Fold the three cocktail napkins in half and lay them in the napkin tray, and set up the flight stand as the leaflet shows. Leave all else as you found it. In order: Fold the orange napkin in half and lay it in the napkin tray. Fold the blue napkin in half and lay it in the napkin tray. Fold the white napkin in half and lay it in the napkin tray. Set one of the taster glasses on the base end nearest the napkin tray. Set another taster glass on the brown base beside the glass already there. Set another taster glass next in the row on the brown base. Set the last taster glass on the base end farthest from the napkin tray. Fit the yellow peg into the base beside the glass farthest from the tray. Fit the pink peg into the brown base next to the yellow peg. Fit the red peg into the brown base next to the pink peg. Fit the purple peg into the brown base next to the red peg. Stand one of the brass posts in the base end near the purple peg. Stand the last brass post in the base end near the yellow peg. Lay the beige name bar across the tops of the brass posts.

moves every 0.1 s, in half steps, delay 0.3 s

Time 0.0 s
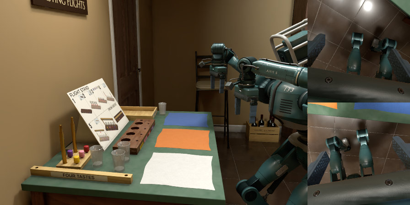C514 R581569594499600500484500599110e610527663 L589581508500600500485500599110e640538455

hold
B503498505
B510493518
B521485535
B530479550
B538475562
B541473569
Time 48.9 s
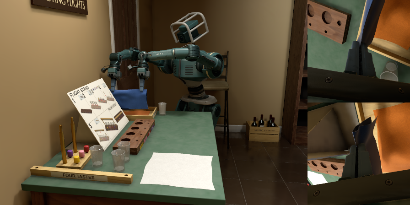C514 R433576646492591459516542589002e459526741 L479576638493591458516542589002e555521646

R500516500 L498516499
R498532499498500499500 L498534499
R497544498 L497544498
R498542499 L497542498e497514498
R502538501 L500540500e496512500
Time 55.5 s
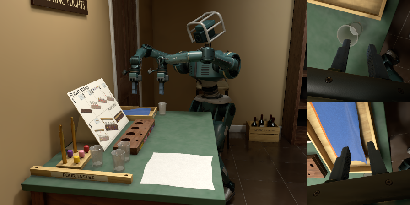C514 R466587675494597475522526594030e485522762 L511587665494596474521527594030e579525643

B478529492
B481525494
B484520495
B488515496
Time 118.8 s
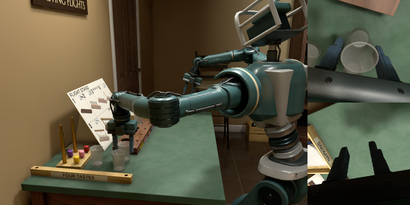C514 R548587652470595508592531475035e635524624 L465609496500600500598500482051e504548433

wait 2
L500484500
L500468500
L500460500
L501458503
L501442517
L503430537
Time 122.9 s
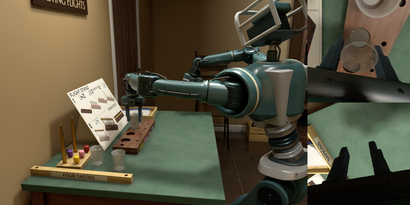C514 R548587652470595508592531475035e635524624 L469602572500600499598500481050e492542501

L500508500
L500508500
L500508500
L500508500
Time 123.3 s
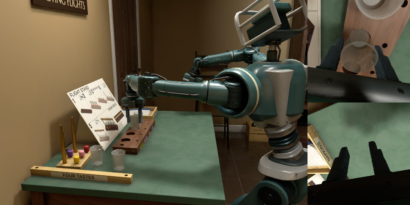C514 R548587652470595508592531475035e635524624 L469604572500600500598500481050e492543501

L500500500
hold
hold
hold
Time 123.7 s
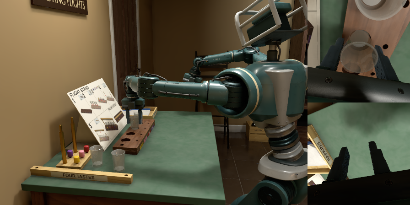C514 R548587651470595508592531475035e635524624 L469605572500600500598500481050e492544501

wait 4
L500500500500500500516
hold
hold
hold
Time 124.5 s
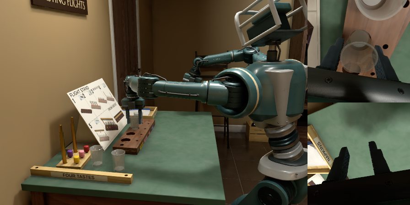C514 R548587652470595508592531475035e635524624 L469605572500600500598500481052e492544501

L500498500
L500478500
L500456500
L500442500
L500442500
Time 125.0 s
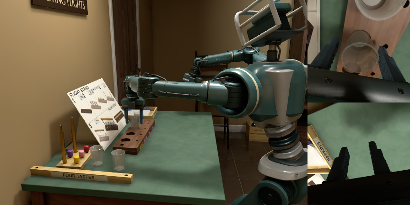C514 R548587652470595508592531475035e635524624 L469605572500600499598500481066e492544501

L500462500
hold
L500500500
hold
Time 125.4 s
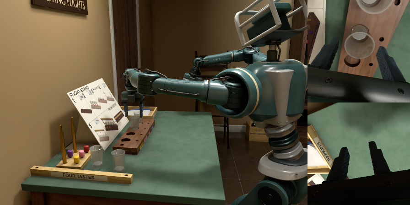C514 R548587652470595508592531475035e635524624 L469594572500600500598500481066e492540501

L500500496500500500503
L497496463
L493490425
L490488399e483494402
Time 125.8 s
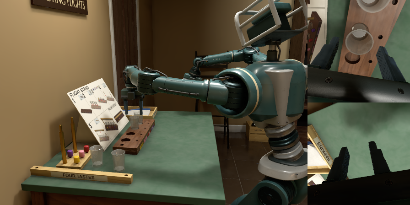C514 R548587652470595508592531475035e635524624 L469592572500600500598500481067e492539501

L491488398500500500503e491492402
L493488399
L492488400
L491494398
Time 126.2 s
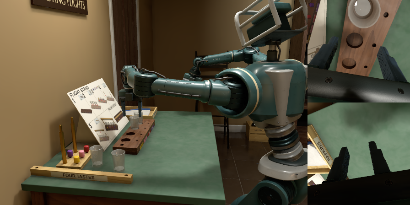C514 R548587651470595508592531475035e635524624 L468590553499600500598501481072e489538482

L491502398
L490506399
L492506400
L491506398
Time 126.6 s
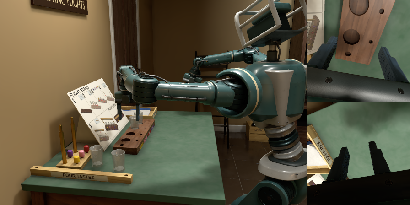C514 R548587652470595508592531475035e635524624 L466589532499600500598501481072e491540462

L491506398
L490506399
L492506400
L492506400
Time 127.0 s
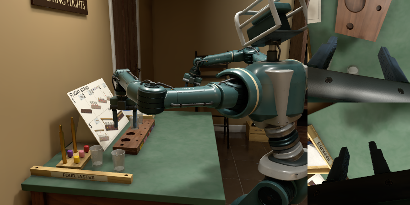C514 R548587652470595508592531475035e635524624 L465590511500600500598500481072e497544445

L491506398
L491506398
L492506403
L494504437
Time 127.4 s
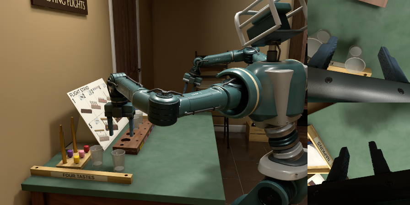C514 R548587652470595508592531475035e635524624 L463592490500600500598500481072e506548430

L499502476
hold
hold
L499528502500498500497e502508501
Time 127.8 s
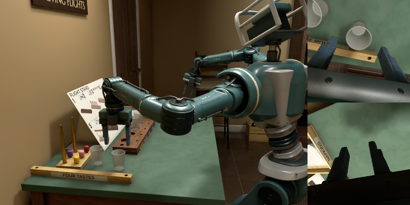C514 R548587651470595508592531475035e635524624 L462592476500600500598500481072e512550423

L499556502
L500562500
L500550500503500499497
L500544500
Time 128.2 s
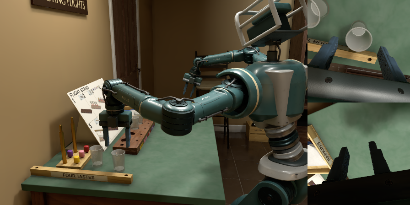C514 R548587652470595508592531475035e635524624 L462596477500600499598500482069e512550423

L500542500500500500500
L500528500
hold
hold
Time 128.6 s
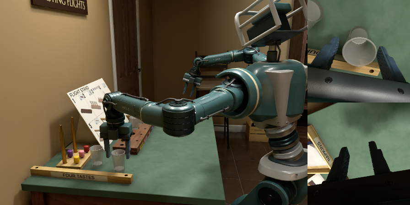C514 R548587652470595508592531475035e635524624 L462608476501600500598500482066e513550423

hold
L500500500500500500497
hold
L500500500500500500497
hold
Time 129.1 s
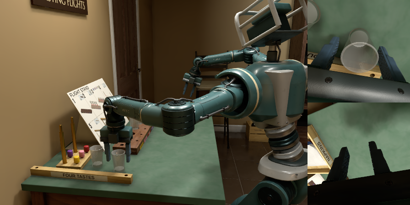C514 R548587652470595508592531475035e635524624 L462609477500600500598500482066e513550423

L500500500500500500497
hold
L500500500500500500497
hold
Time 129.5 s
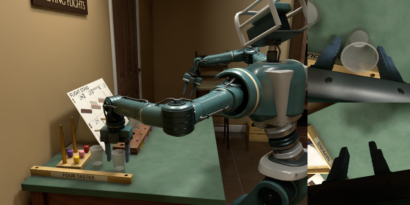C514 R548587652470595508592531475035e635524624 L462609477500600500598500482060e513550423

L500500500500500500497
hold
L500500500500500500497
hold
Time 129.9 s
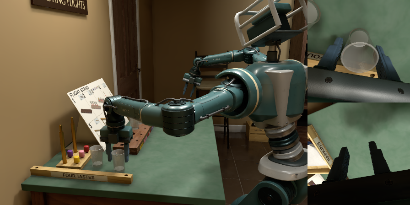C514 R548587652470595508592531475035e635524624 L462609477500600500598500482054e513550423

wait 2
L500484500
L500468500
L500460500
L501458503
L501442517
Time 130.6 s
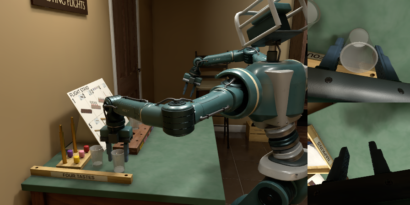C514 R548587652470595508592531475035e635525624 L462608477500600500598500482051e513550423

L503430537
L505450560
L505480579
L505498586
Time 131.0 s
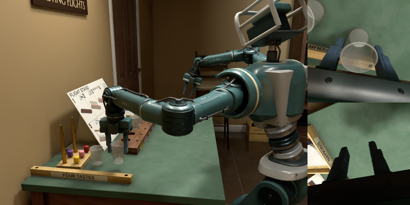C514 R548587651470595508592531475035e635524624 L462597479500600500598500482051e511549425

L504502588
L505502586
L505500586e465480560
L505498586e469476561
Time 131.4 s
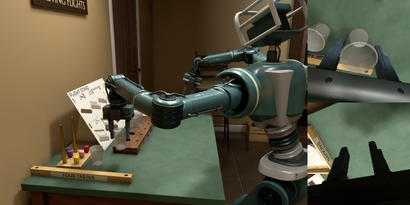C514 R548587652470595508592531475035e635524624 L463592493500600500598500482051e505547432

L504498588
L504500588
L505500586
L505500586
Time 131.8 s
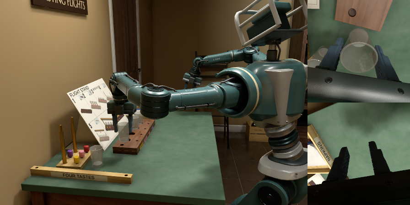C514 R547587652470595508592531475035e635524624 L464592511500600500598500482051e497543444

L505500586
L505500586
L505500583
L504512566
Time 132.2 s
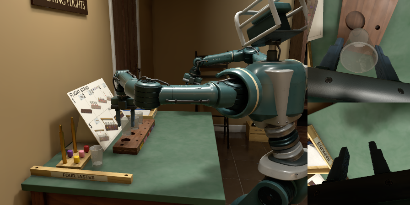C514 R548587651470595508592531475035e635524624 L465592531500600500598500482051e490540464

L504526547e498500541
L501534536
L500532533
L501522522
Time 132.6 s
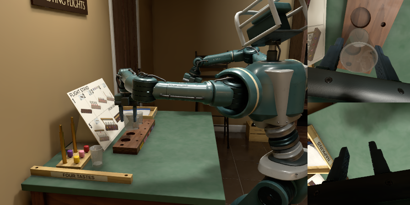C514 R548587652470595508592531475035e635524624 L465593545500600500598500482051e489540475

hold
hold
hold
hold
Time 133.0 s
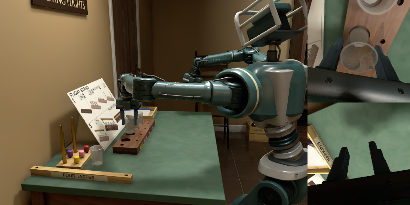C514 R548587652470595508592531475035e635524624 L466600552500600500598500482051e489541481

L500502500
L502506501
L502508501
L502508501
L500508500
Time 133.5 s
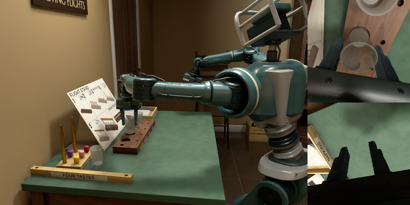C514 R548587652470595508592531475035e635524624 L466600552500600500598500482051e489541481

L500510500
L500510500
L500508500
L500506500
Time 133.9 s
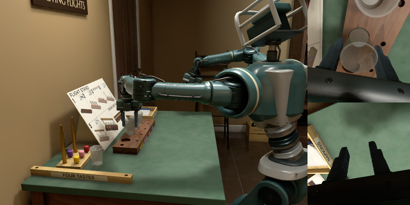C514 R548587652470595508592531475035e635524624 L466602552500600500598500482051e489542481

L500508500
L500508500
L500508500
L500508500
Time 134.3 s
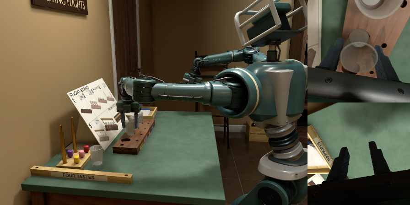C514 R548587652470595508592531475035e635524624 L466604552500600500598500482051e489543481

L500500500
hold
hold
hold
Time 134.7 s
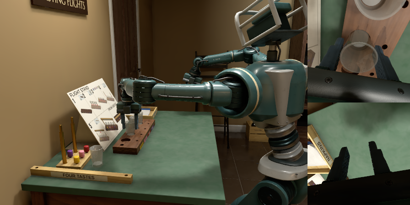C514 R548587651470595508592531475035e635524624 L466605552500600500598500482051e489543481

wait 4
L500500500500500500515
hold
hold
hold
L500498500
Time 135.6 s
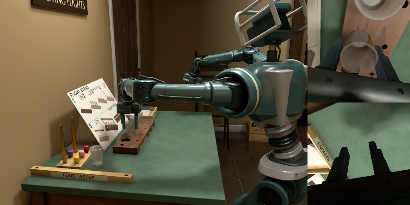C514 R548587652470595508592531475035e635524624 L466605552500600500598500482051e489543481

L500478500
L500456500
L501442498
L501442498
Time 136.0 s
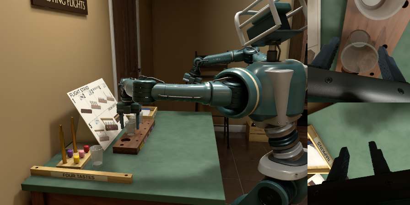C514 R548587652470595508592531475035e635524624 L466605552500600500598500482066e489543481

L500462500
hold
hold
hold
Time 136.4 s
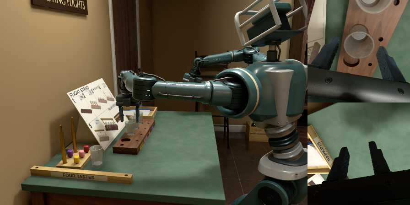C514 R548587652470595508592531475035e635524624 L466593552500600500598500482066e489539481

hold
L489496472500500500503
L476490445500500500504
L469488429
L470488431
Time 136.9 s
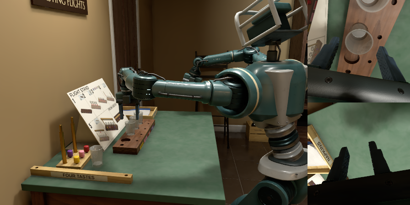C514 R548587652470595508592531475035e635524624 L466592552500600500598500482066e489539480

L471488433e506496449
L470488431e509498449
L468496426e510504447
L467504420e510506450
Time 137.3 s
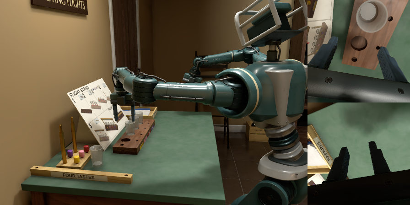C514 R548587652470595508592531475035e635524624 L460590537500600500598500482070e490540468

L467508418
L466506419
L464506418
L464508418
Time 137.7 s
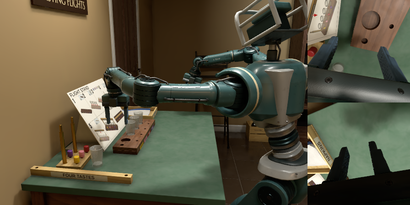C514 R548587652470595508592531475035e635524624 L454589524500600500598500482070e491540460

L464508418
L466506419
L467506418
L468506423
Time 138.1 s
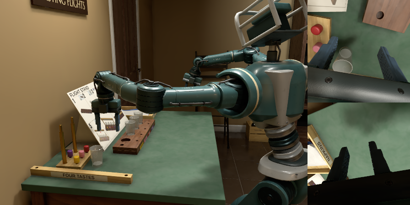C514 R548587652470595508592531475035e635524624 L446591505500600500598500482070e495543448

L479506451
hold
L498500499
hold
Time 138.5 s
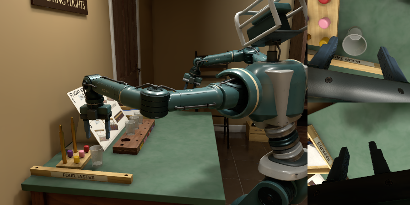C514 R548587651470595508592531475035e635524624 L440592490501600500598500482070e497544443

L500504500
L499528502499502502500
L499554502501502503497
L498560499
